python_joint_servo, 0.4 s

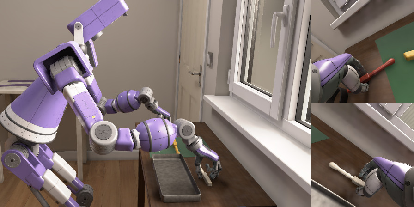R joints 60 41 -25 82 39 -61 14, 610 -329 19, 0 0 -100, 100 2 0, 32, tips 15 23 124, 24 70 126, 7 70 125, -10 40 66. L joints 42 24 -20 112 3 -88 43, 514 214 18, 0 0 -100, -94 -33 0, 32, tips 15 -24 124, 24 -70 125, 6 -70 125, -10 -40 66. Torso joints 392. Base. Camera 271 -1420 584, 12 96 -25, 99 -11 3
right.servo_j([1.047, 0.717, -0.438, 1.425, 0.680, -1.068, 0.237])
right.gripper.move(0.032)
right.move_thumb(0.015, 0.023, 0.124)
right.move_index(0.024, 0.070, 0.126)
right.move_middle(0.007, 0.070, 0.125)
right.move_ring(-0.010, 0.040, 0.066)
left.servo_j([0.738, 0.423, -0.344, 1.962, 0.049, -1.536, 0.748])
left.gripper.move(0.032)
left.move_thumb(0.015, -0.024, 0.124)
left.move_index(0.024, -0.070, 0.125)
left.move_middle(0.006, -0.070, 0.125)
left.move_ring(-0.010, -0.040, 0.066)
torso.move(0.392)
base.move(0.000, 0.000, 0.000)

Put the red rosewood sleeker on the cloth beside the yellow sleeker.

right.gripper.move(0.016)
right.move_thumb(0.015, 0.032, 0.125)
right.move_index(0.024, 0.060, 0.126)
right.move_middle(0.007, 0.062, 0.125)
left.gripper.move(0.018)
left.move_thumb(0.015, -0.031, 0.124)
left.move_index(0.024, -0.062, 0.125)
left.move_middle(0.006, -0.062, 0.125)
left.move_ring(-0.010, -0.040, 0.065)
